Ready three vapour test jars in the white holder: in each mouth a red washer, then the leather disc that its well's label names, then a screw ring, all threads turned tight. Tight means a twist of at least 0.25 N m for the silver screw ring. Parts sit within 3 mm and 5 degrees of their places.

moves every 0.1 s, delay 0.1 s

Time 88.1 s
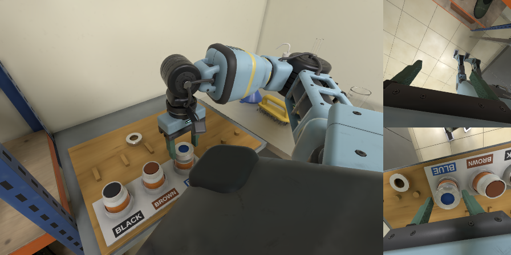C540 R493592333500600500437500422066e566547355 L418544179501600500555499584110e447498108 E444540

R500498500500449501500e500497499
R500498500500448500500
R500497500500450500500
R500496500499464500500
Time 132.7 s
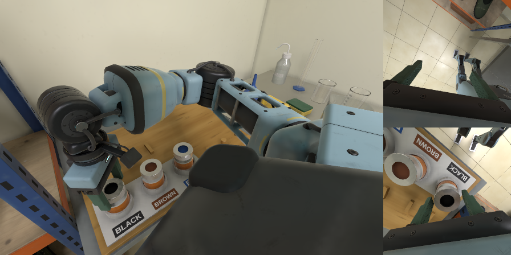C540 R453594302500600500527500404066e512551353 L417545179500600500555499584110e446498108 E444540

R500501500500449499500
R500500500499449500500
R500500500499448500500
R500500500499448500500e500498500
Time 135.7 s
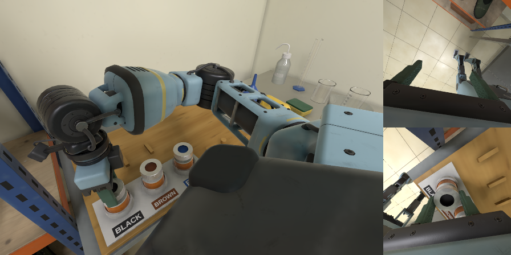C540 R453593302500600500480500598054e511552352 L417545179500600500555499584110e446498108 E444540

R500505500501553500500
R500505500501553500500e500499500
R500505501500553499500
R500505501500554499500
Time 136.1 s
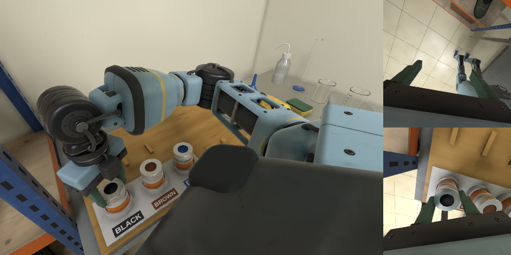C540 R453594302500600500563500578054e511552353 L417545179500600500555499584110e446498108 E444540

R500505501501554499500
R500505501501554499500
R500505501501554499500
R501505501501554499500e500499500
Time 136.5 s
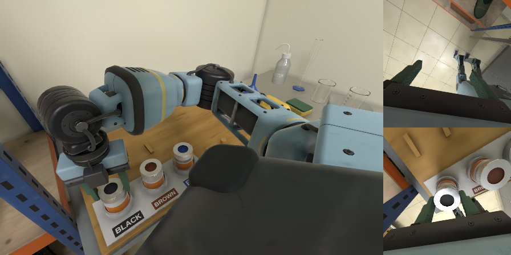C540 R453594302500600500598500520054e511553352 L417545179501600500555499584110e446498108 E444540

R501505501501554499500e500498500
R501505501501553499500
R501505501501554499500
R501505501500546499500
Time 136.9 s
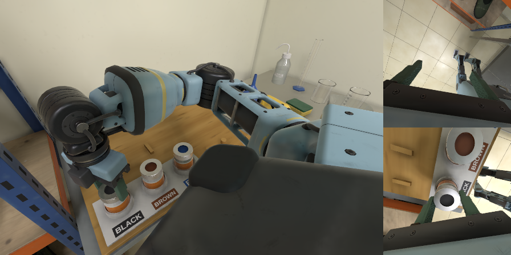C540 R453594302499600500583501444054e511552353 L417545179500600500555499584110e446498108 E444540

R501505501500532499500
R501504500500522499500
R501504500500519499500
R501504500500518499500
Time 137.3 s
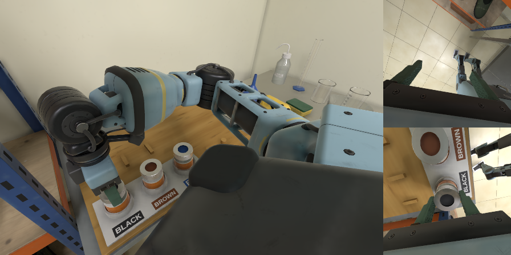C540 R453594302500600500555500417054e511552352 L417545179501600500555499584110e446498108 E444540

R501504500500518499500
R501505500500526499500e500499500
R501505500500540499500e500498500
R501505500500550499500
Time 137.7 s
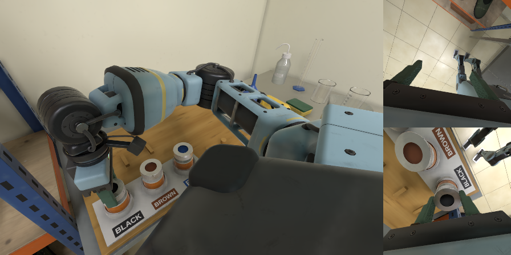C540 R453594302500600500508500400054e511551352 L417545179500600500555499584110e446498108 E444540

R501505500500553499500
R501505500500553499500
R501505500500554499500
R501505500500554499500
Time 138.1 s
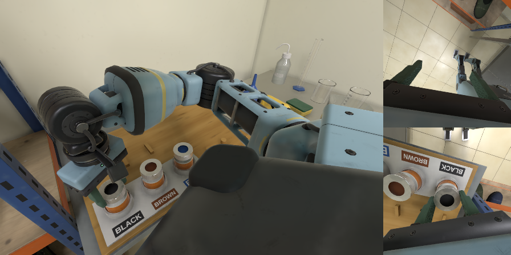C540 R453594302500600500443500418054e511552352 L417545179500600500555499584110e446498108 E444540

R501505500501553499500e500499500
R501504500501553499500
R501503500500554499500
R501503500500554499500
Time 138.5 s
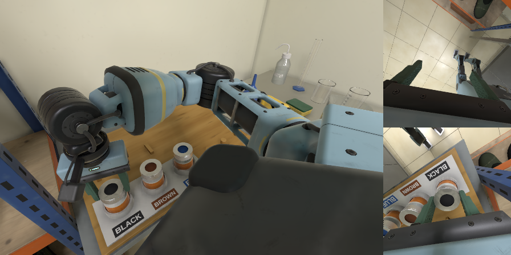C540 R453594302499600500400499493054e511552353 L417545179501600500555499584110e446498108 E444540

R501502500501554499500
R500502500501541499512
R500501500500521499500
hold
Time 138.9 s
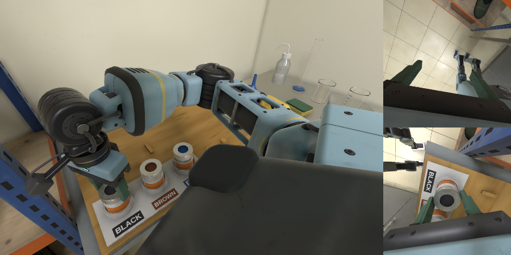C540 R453594302500600500408500539066e511552352 L417545179501600500555499584110e446498108 E444540

R500500500500501500500
R500500500500489500500e501496501
R500499500500468500500
R500498500500453500500
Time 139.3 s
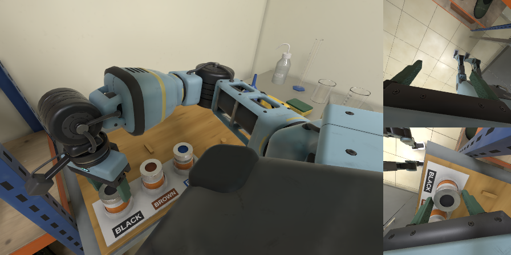C540 R453594302500600500402500519066e511551352 L417545179501600500555499584110e446498108 E444540

R500498500499449500500
R500498500499448500500
R500498500500448500500
R500498500500448500500
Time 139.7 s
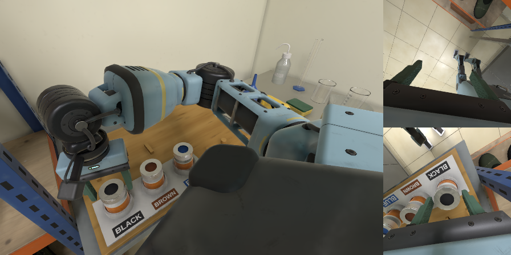C540 R453593302500600500416500445066e511552352 L417544179500600500555499584110e446498108 E444540

R500498500500449500500e500497500
R500498500499449500500
R500498500499449500500
R500499500500449500500
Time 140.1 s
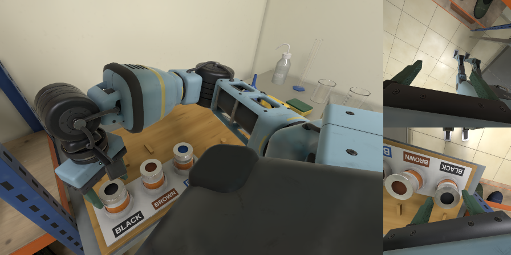C540 R453592302500600500478500403066e511551352 L417545179500600500555499584110e446498108 E444540

R500498500500448500500
R500498500499448500500
R500498500499448500500e500497500
R500496500500457500500
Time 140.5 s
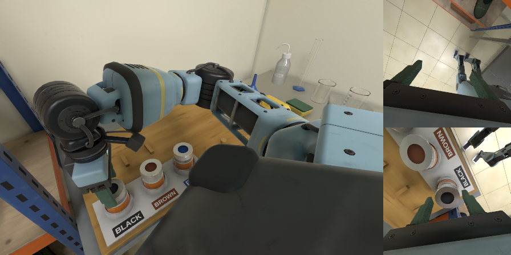C540 R453591302500600500559500419066e511551352 L417545179501600500555499584110e446498108 E444540

R500493500500471500500
R500494500500484500500
hold
hold
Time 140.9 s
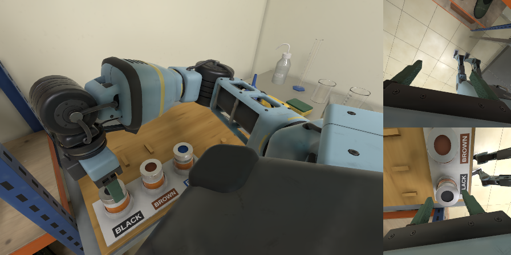C540 R453589302500600500574500433066e511550352 L417545179500600500555499584110e446498108 E444540

hold
R500501499500500500474
hold
R500502500
R500504500
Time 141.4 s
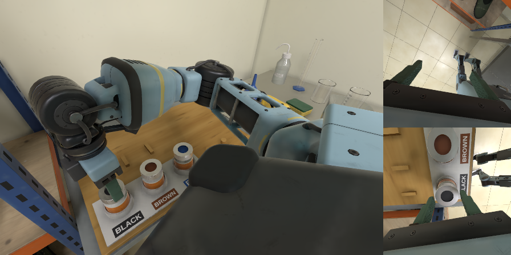C540 R453589302500600500574500433044e510550352 L417545179500600500555499584110e446498108 E444540

R500511500
R500515500500504500500
R500517500500523499500
R500517500500544499500
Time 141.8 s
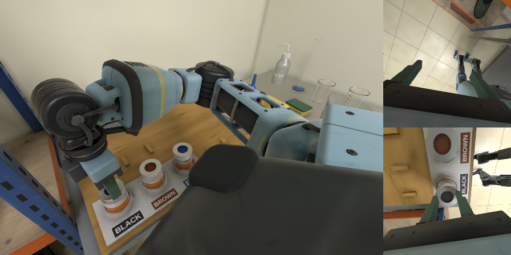C540 R453591303499600501564501423040e510551353 L417545179500600501555499584110e445498109 E444540

R500517500500554499500
R500517500500556499500
R500517500500556499500e502505501
R500517500500557499500
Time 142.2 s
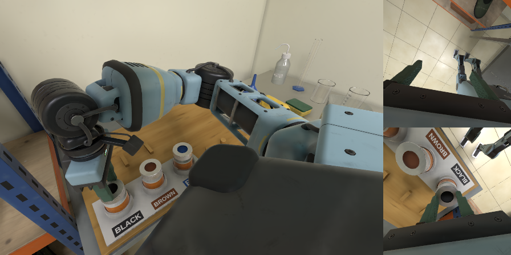C540 R453590303499600500489500401040e510551353 L417545179500600500555499584110e445498108 E444540

R500517500500556499500
R500517500500556499500
R500517500500556499500
R500517500500557499500e501506500
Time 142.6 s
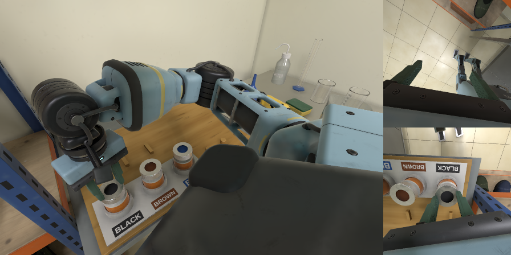C540 R453590303499600500420500440040e510551353 L417545179500600500555499584110e446498108 E444540

R500517500500557499500e501505500
R498501501500498500500
hold
L499500501
